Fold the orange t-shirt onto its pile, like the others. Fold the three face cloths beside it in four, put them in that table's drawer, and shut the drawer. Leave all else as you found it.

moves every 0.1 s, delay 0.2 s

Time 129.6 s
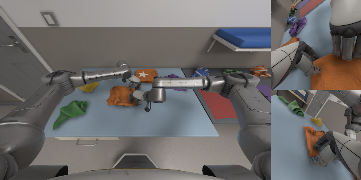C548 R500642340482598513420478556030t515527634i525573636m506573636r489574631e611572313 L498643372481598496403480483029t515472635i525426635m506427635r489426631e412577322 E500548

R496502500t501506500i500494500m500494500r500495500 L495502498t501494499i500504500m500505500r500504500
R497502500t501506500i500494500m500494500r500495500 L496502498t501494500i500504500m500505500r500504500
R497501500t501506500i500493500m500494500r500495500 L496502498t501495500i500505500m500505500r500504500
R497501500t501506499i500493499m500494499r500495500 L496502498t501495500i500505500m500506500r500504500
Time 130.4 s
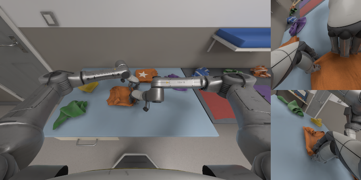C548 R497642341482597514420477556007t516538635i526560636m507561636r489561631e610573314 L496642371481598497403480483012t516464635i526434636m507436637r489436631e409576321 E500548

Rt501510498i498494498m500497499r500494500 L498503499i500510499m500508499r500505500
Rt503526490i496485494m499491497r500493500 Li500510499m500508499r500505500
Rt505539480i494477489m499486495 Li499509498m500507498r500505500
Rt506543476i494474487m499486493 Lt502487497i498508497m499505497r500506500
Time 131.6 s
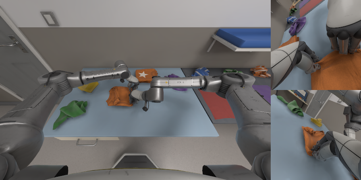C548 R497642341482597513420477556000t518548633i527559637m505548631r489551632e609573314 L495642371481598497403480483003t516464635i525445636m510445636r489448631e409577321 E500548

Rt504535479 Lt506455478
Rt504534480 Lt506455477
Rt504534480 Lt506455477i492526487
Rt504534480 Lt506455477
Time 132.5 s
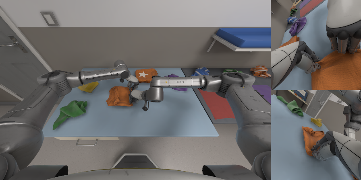C548 R497642341482598513420478556000t518549633i528559637m505546631r489551631e609572315 L495642371482598497403481483002t516463635i526445636m509444637r489448631e408576321 E500548

R493477499497501496500t504533480 L494477499501500495500t506455477
R493478499497502496500t504533480 L494478499501500496500t506455477
R493478499497502496500t504533480 L493478500500500496500t506455477i492526486
R492479499497502496500t504533480 L492479500500501496500t506455477
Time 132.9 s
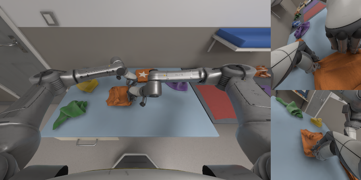C548 R494632340489599508420486559000t519550632i528559637m505546631r489551631e604562319 L493632371489599498402489482002t516462635i526445636m509444638r489448631e402573319 E500548

R491479499497502496500t504533480 L492479500501500495500t506455477
R490479499497502496500t504533480 L491479499501500495500t506456477
R489479499497502496500t504533480 L490479499501500496500t506456477
R490481499497502496500t504533480 L491481499500500497500t506456477
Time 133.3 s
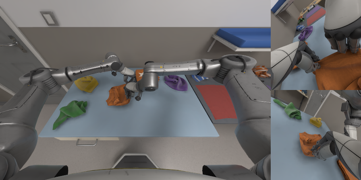C548 R492625340494600504421493561000t519550632i528559637m505546631r489551631e600556322 L490625371494600499402494483002t516462635i526444636m509443638r489448631e398571317 E500548

R493485499498502497500t504533480 L493485499500500497500t506456477
R496491499t504533480 L496491499t506456477
R498496498499500499500t504533480 Lt506456477
R500499498499500500500t504533480 Lt506456477
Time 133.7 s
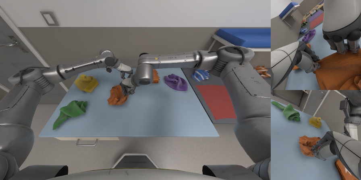C548 R488617340500600500423499564000t519550632i528559637m505546630r489551631e594549325 L487617371500600500402500483002t517462635i526444636m509443638r489448631e394568315 E500548

Rt504533480 Lt506456477
Rt504533480 L500499499t506456477
Rt504532481 Lt506456477
Rt504532481 Lt506456477
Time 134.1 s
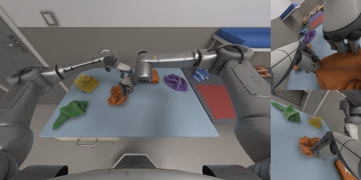C548 R487616340500600499423500564000t519551632i528560637m505546630r489551631e593549325 L487617371500600500402500483002t517461635i526444636m509443638r489448631e393568315 E500548

Rt504532481 Lt506456477
Rt504532481 Lt506456477
Rt504532481 Lt506456477
Rt504532481 Lt506456477
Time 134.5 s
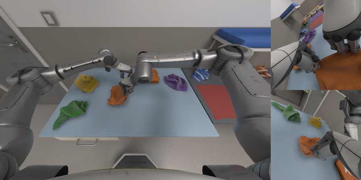C548 R487616340500600499423500564000t519551632i528560637m505546630r489551631e593549325 L486617371500600500402500483002t517461635i526444636m509443638r489448631e393568315 E500548

R500499499t504532481 Lt506456477
R497495499t504532481 L497495499t506456477
R493490499501501500500t504532481 L493489499t506456477
R489483499501502500500t504532481 L489482499500499500500t506456477
R485477499500503500500t504532481 L485477498t506456477
R484474498500503500500t504532481 L484474498500499500500t506456477e490484496
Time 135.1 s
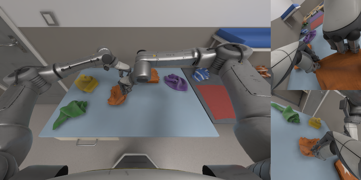C548 R485613340500600500424500565000t519551632i528560637m505546630r489551631e590547326 L484613371500600500402500482002t517461635i526444636m509443638r489448631e391566314 E500548

R486474498501503500500t504532481 L487474499500499500500t506456477e492482497
R490473499501503500500t504532481 L490473499500498500500t506456477e496485499
R493472499500502500500t503529482 L494472499t506456477e497487499
R497472499500503500500t503527483 L497472499500498500500t506456477
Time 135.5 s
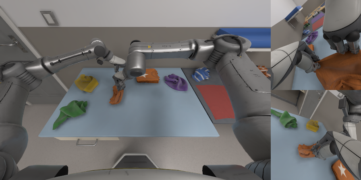C548 R479602340500600500427500568000t520556630i528559637m505545630r489551631e584540327 L478602371500600500402501480002t517461635i526444636m509443638r489448631e387559312 E500548

R500473499500504500500t503526483m500498499 L500472499500498500500t506456477
R501471499500504500500t503526483 L501471499499498500500t506456477
R501471499500504500500t503526483 L501470499500497500500t506456477
R501471499500504500500t503526483m501500500 L501470499500497500500t506456477
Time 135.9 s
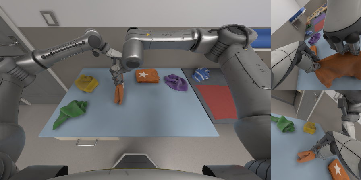C548 R478590340500600500431500572000t520557630i529560637m505543629r489550631e582532327 L477590371501600500403501478002t517461635i526444636m509443638r489448631e386553312 E500548

R500470498500504500500t503526483 L501470499500497501500t506456477
R501474498500503500500t503526483 L501474499t506456477
R501480499500502500500t503526483i489469485m500499500 L501479499500498500500t506456477
R501488499t503527483 L501488499t506456477
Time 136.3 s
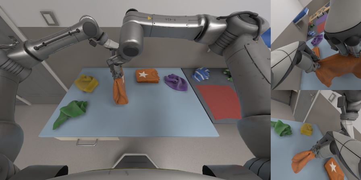C548 R478580340500600500434500575000t520557630i529560637m506544629r489551631e582527326 L477580371500600500404500474002t517461635i526444636m509443638r489448631e386548312 E500548

Rt503527483 Lt506456477
Rt503527483 Lt506456477
R501499499t503527483 Lt506456477
R501499499t503527483 Lt506456477
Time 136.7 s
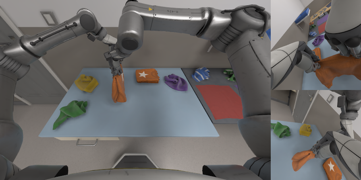C548 R478576340500600500435500576000t520557630i529560637m506544630r489551631e582523325 L477576372500600500404500472002t517461635i526444636m509443638r489448631e387545312 E500548

Rt503527483 Lt506456477
Rt503527483 Lt506456477
R502499499t503527483 L502499498t506456477
Rt503527483 Lt506456477
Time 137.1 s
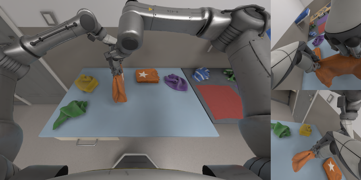C548 R478576340500600500435500576000t520557630i529560637m506544630r489551631e582523325 L477576371500600500404500472002t517461635i526444636m509443638r489448631e387545312 E500548

Rt503527483 Lt506456477
Rt503527483 Lt506456477
Rt503527483 Lt506456477
Rt503527483 Lt506456477
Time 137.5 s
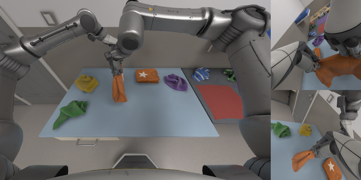C548 R478576340500600500435500576000t520557630i529560637m506544630r489551631e582523325 L477576371500600500404500472002t517461635i526444636m509443638r489448631e387545312 E500548

Rt503527483 Lt506456477
Rt503527483 Lt506456477
Rt503527483 Lt506456477
Rt503527483 Lt506456477 B501499500
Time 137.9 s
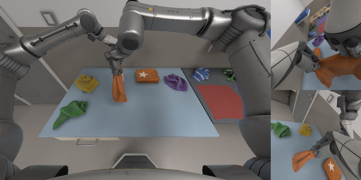C548 R478576340500600500435500576000t520557630i529560637m506544630r489551631e582523325 L477576371500600500404500472002t517461635i526444636m509443638r489448631e387545312 E500548

Rt503527483 Lt506456477 B506493500
Rt503527483m499498499 Lt506456477 B516482500
R504500501500501500500t503527483 Lt506456477 B527471501
R506501503t503527483 Lt506456477 B535463501
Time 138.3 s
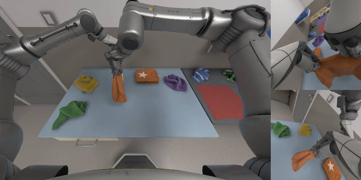C548 R479575340501600500435500576000t520557630i529560637m506544630r489551631e584524326 L478575372501600500404501472002t517461635i526444636m509443638r489448631e389546314 E500548

Rt503526483 Lt506456477 B538458500
Rt503526483 Lt506456477 B538457500
Rt503526483 Lt506456477 B535461501
Rt503526483 Lt506456477 B529469501
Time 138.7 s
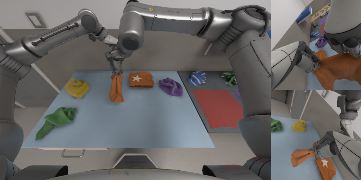C548 R478576340500600500436500577000t520558630i529560637m505542629r489550631e581523324 L477576371500600500404500472002t517461635i526444636m509443638r489448631e387545311 E500548

Rt503526483 Lt506456477 B520479500
Rt503526483 Lt506456477 B509490499
Rt503526483 Lt506456477
Rt503526483 Lt506456477
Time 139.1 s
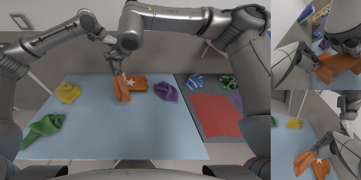C548 R478576339500600500436500577000t520558630i529560637m505542629r489550631e580523323 L477576371500600500404500472002t517461635i526444636m509443638r489448631e385545311 E500548

Rt503526483 Lt506456477
Rt503526483 Lt506456477
Rt503526483 Lt506456477
Rt503526483 Lt506456477
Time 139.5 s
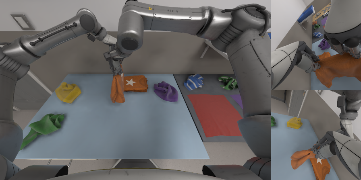C548 R478575340501600500436500577000t520558630i529560637m505542629r489550631e582523325 L477575371501600500404501472002t517461635i526444636m509443638r489448631e387545313 E500548

Rt503526483 Lt506456477
Rt503526483 Lt506456477
Rt503526483 Lt506456477
Rt503526483 Lt506456477
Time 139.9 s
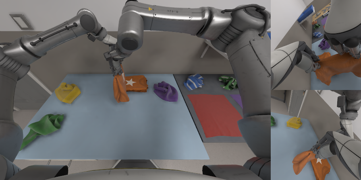C548 R478576340500600500436500577000t520558630i529560637m505542629r489550631e581523325 L477576371500600500404500472002t517461635i526444636m509443638r489448631e387545312 E500548

Rt503526483 Lt506456477
Rt503526483 Lt506456477
Rt503526483 Lt506456477
Rt503526483 Lt506456477
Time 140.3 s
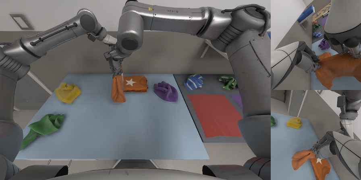C548 R478576340500600500436500577000t520558630i529560637m505542629r489550631e581523325 L477576371500600500404500472002t517461635i526444636m509443638r489448631e387545312 E500548

Rt503526483 Lt506456477
Rt503526483 Lt506456477
Rt503526483 Lt506456477
R502499499t503526483 L502499499t506456477
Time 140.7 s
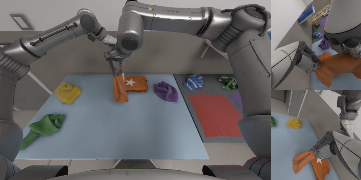C548 R478576340500600500436500577000t520558630i529560637m505542629r489550631e581523325 L477576371500600500404500472002t517461635i526444636m509443638r489448631e387545312 E500548

R506499502t503526483 L506499502t506456477
R512500506t503526483 L512499506t506456477
R518500511500501500500t503526483 L518500510500499500500t506456477
R522500513t503526483 L522500513t506456477
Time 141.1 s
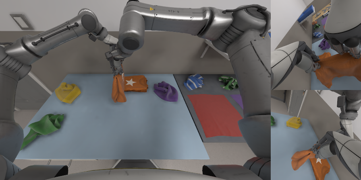C548 R481576341501600500436500577000t520558630i529560637m505542629r489550631e584524324 L479576373501600500404500472002t517461635i526444636m509443638r489448631e389546314 E500548

R523500514500501500500t503526483 L523500514t506456477
R523501513500501500500t503526483 L523500514501499500500t506456477
R522500513500502500500t503526483 L522500513t506456477
R522500513t503526483 L522500513501498500500t506456477
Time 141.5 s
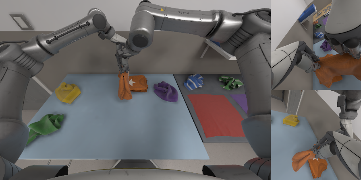C548 R489576347500600500437500578000t520558630i529560637m505542629r489550631e592526322 L488576379500600500404500471002t517461635i526444636m509443638r489448631e398546319 E500548

R522500513500501500500t503526483 L522500513t506456477
R522500514500501500500t503526483 L522500514t506456477
R522500514t503526483 L522500514t506456477
R522501514500501500500t503526483 L522500514500499500500t506456477
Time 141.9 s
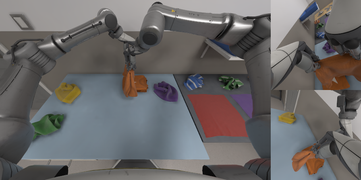C548 R497577353500600500439500579000t520558630i529560637m505542629r489550631e598527320 L496577384500600500405500470002t517461635i526444636m509443638r489448631e405546323 E500548

R522500514t503526483 L522500513t506456477
R522500513501502500500t503526483 L522500513501499500500t506456477
R521500513t503526483 L522500513501498500500t506456477
R521500514t503526483 L521500513t506456477e529494506
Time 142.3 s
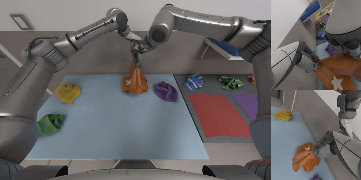C548 R508577360500600500440500580000t520558630i529560637m505542629r489550631e607530316 L507577391500600499405500469002t517461635i526444636m509443638r489448631e419546328 E500548

R521501514500501500500t503526483 L521500513501499500500t506456477e531494506
R522501513t503526483 L521500514t506456477
R521500513500501500500t503526483 L522500514501499500500t506456477
R520500513500501500500t503526483 L520500513t506456477
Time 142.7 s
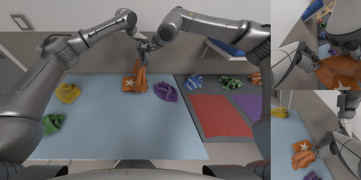C548 R516578365500600500441500581000t520558630i529560637m505542629r489550631e611532314 L515579397500600499405500467002t517461635i526444636m509443638r489448631e428544329 E500548

R516500510500501500500t503526483 L516499509501499500500t506456477
R511499507500501500500t503526483 L511499506501499500500t506456477
R505499503t503526483 L504499502t506456477
Rt503526483 L500499500t506456477
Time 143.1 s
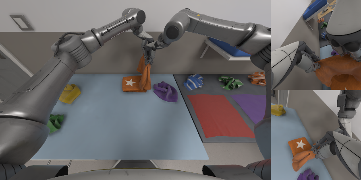C548 R524579371500600500443500582000t520558630i529560637m505542629r489550631e616534311 L523579403500600500406500466002t517461635i526444636m509443638r489448631e443543330 E500548

Rt503526483 Lt506457477
Rt503526483 Lt506457477
Rt503526483 Lt506456477
Rt503526483 Lt506456477
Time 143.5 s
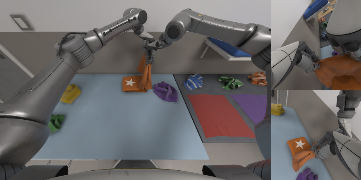C548 R525579371500600500443500582000t520558630i529560637m505542629r489550631e616534311 L524579403500600500406500466002t517461635i526444636m509443638r489448631e444543330 E500548

Rt503526483 Lt506456477
Rt503526483 Lt506457477
Rt503526483 Lt506457477
Rt503526483 Lt506456477
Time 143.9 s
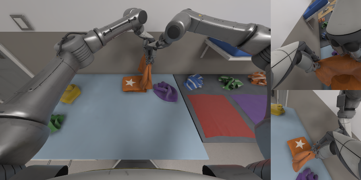C548 R525579371500600500443500582000t520558630i529560637m505542629r489550631e616534310 L524579403500600500406500466002t517461635i526444636m509443638r489448631e444543330 E500548

Rt503526483 Lt506456477
Rt503526483 Lt506456477
R498499498t503526483 L497498498t506457477
R497498498t503526483 Lt506457477
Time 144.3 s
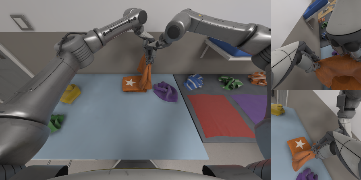C548 R525579371500600500443500582000t520558630i529560637m505542629r489550631e616534310 L524579403500600500406500466002t517461635i526444636m509443638r489448631e444543330 E500548

R497498499t503526483 Lt506456477
Rt503526483 L498499498t506456477
Rt503526483 Lt506456477
Rt503526483 Lt506457477
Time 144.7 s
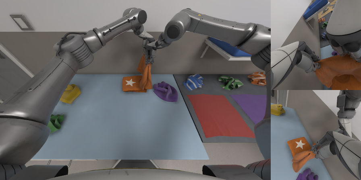C548 R524579371500600500443500582000t520558630i529560637m505542629r489550631e616534311 L523579403500600500406500466002t517461635i526444636m509443638r489448631e443543330 E500548

Rt503526483 Lt506457477
Rt503526483 Lt506456477
Rt503526483 Lt506456477
Rt503526483 Lt506456477
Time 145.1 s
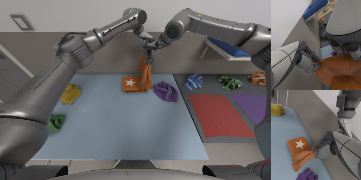C548 R524579371500600500443500582000t520558630i529560637m505542629r489550631e616534311 L523579403500600500406500466002t517461635i526444636m509443638r489448631e443543330 E500548

Rt503526483 Lt506457477
Rt503526483 Lt506457477
Rt503526483 Lt506456477
Rt503526483 Lt506456477
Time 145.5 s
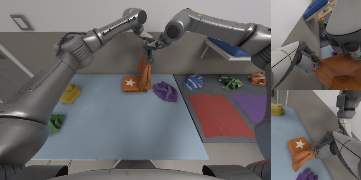C548 R524579371500600500443500582000t520558630i529560637m505542629r489550631e616534311 L523579403500600500406500466002t517461635i526444636m509443638r489448631e443543330 E500548

Rt503526483 Lt506456477
Rt503526483 Lt506457477
Rt503526483 Lt506457477
Rt503526483 Lt506456477
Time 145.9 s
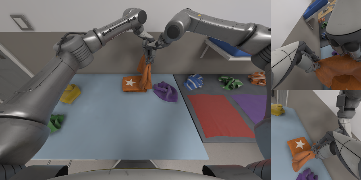C548 R524579371500600500443500582000t520558630i529560637m505542629r489550631e616534311 L523579403500600500406500466002t517461635i526444636m509443638r489448631e443543330 E500548

Rt503526483 Lt506456477
Rt503526483 Lt506456477
R505500499500500499500t503526483 L505499498500500499500t506457477
R512501499500501497500t503526483 L512500498500500497500t506457477
R518503499500501495500t503526483 L518503498500500495500t506456477
R520505499500501494500t503526483 L519506498500500494500t506456477
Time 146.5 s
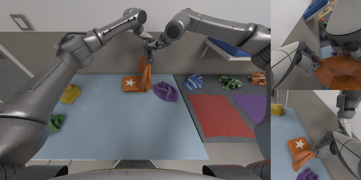C548 R525579371500600500443500582000t520558630i529560637m505542629r489550631e616534310 L524579403500600500406500466002t517461635i526444636m509443638r489448631e444543330 E500548

R516508499500502494500t503526483 L515508499500499494500t506457477
R511510499501502493500t503526483 L511510498500499493500t506457477
R504512499501501492500t503526483 L504511498501500492500t506457477
R499513499500501491500t503526483 L498513498501500491500t506457477
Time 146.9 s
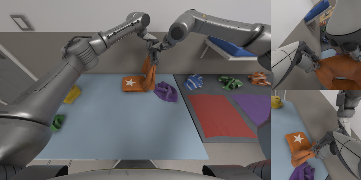C548 R534582371509600500445505583000t520558630i529560637m505542629r489550631e618533308 L533582403509600500406508466002t517461635i526443636m509443638r489448631e447548331 E500548

R493514499500500491500t503526483 L493515499500500491500t506457477
R490515499500500491500t503526483 L490516499500500491500t506457477m496519489
R486513498500499493500t503526483 L487513498500501493500t506457477
R484510498500499495500t503526483 L483511498500501495500t506457477e485512499
